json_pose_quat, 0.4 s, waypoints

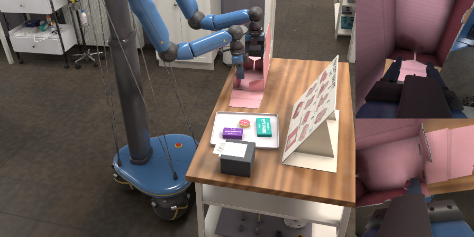R 508 -49 61, 14 -1 -99, -2 -100 1, 0. L 550 146 81, 1 0 -100, -100 2 -1, 67. Base. Camera 739 -1763 990, -27 79 -56, 96 27 -8
{"right": {"position": [0.508, -0.049, 0.061], "rotation": [0.004, 0.997, -0.008, 0.070], "gripper": 0.000}, "left": {"position": [0.550, 0.146, 0.081], "rotation": [0.004, -0.701, 0.713, -0.003], "gripper": 0.067}, "base": [0.000, 0.000, 0.000]}

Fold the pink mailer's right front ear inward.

{"right": {"position": [0.515, -0.049, 0.089], "rotation": [0.000, 0.998, -0.007, 0.068]}, "left": {"position": [0.547, 0.145, 0.066], "rotation": [0.005, -0.701, 0.713, -0.005], "gripper": 0.078}}
